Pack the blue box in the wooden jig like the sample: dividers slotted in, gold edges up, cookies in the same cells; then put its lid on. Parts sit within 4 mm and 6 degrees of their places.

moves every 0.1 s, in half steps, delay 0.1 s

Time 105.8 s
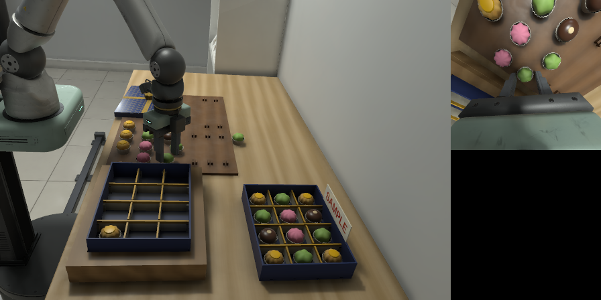C532 R474631437500600500564500577039e419516482

R500500500500500500497
hold
R500502500500500500497
hold
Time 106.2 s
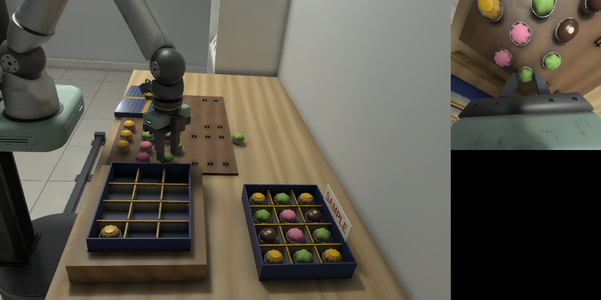C532 R474631437500600500564500577036e419516482

R500500500502500499497
hold
R500494500
R500484500
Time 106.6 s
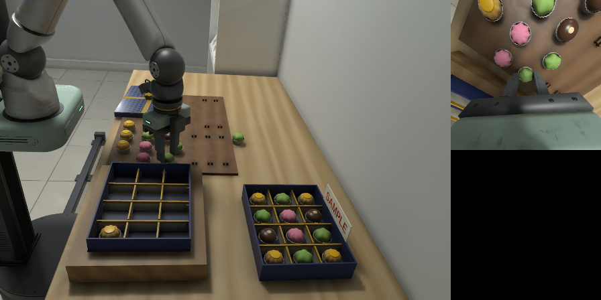C532 R474631437500600501564500577033e419516481

R500466500
R500448500
R499432496
R496420489
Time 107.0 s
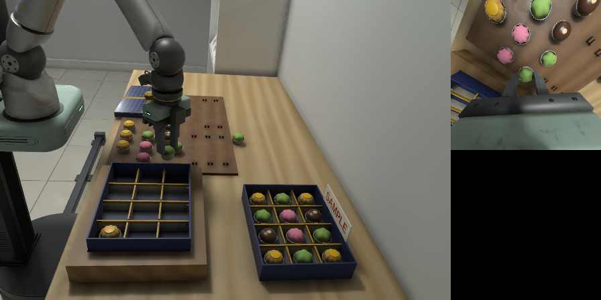C532 R474624437500600501564500577032e415514482

R488428470
R476450445
R472478436
R477502449
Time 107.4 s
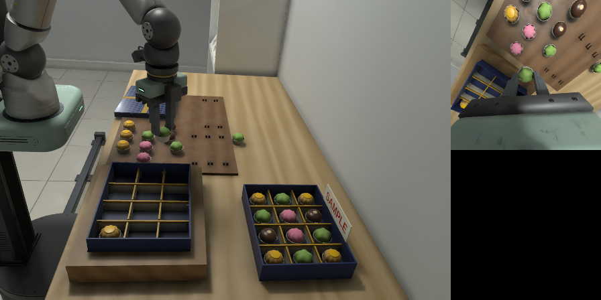C532 R470609428500600501564499577032e408510480

R487512468
R495508487
hold
hold
